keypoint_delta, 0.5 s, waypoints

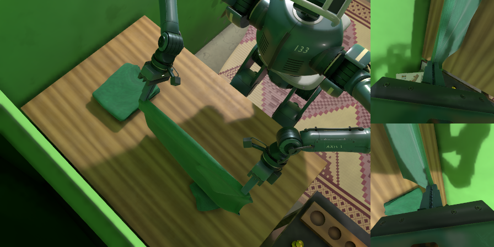R -107 1003 550, -42 80 -43, -56 -60 -57, 3. L 211 1003 240, -42 80 -43, 56 60 57, 3. Base. Camera 1304, 3 91 41, 100 -3 0

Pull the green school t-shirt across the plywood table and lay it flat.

R581630584527520529530532531 L581630584530520529532532531
